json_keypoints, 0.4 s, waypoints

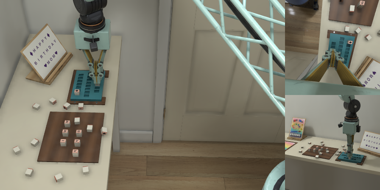R 591 -671 53, 0 0 -100, 100 0 0, 0. Base. Camera 406 424 1035, 1 -71 -70, -100 -2 1
{"arm": {"points": [590.1, -670.1, 173.1, 580.6, -670.6, 53.0, 600.6, -670.6, 53.1]}, "base": [0.0, 0.0, 0.000]}

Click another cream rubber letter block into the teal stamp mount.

{"arm": {"points": [590.1, -670.0, 155.0, 580.6, -670.7, 35.0, 600.7, -670.6, 35.0]}, "base": [-0.1, 0.0, 0.000]}
